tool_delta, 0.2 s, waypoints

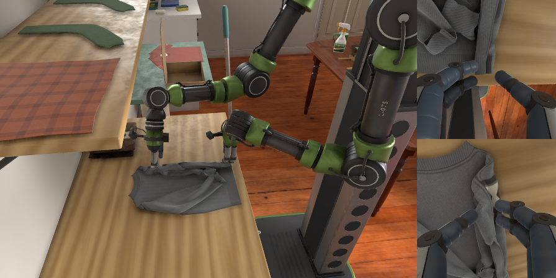R -190 712 798, -8 98 17, 1 -17 99, 23, tips 0 -20 146, 12 20 146, -12 19 146. L 61 717 827, -9 98 17, -10 -18 98, 22, tips 0 20 145, 12 -19 146, -12 -19 147. Base. Camera 784, 0 61 79, 100 1 0

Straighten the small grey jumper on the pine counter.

R494508495506504499501t500499500i500500500m500500500 L502480491500500500501t500500500i500500500m500499500 B500500500
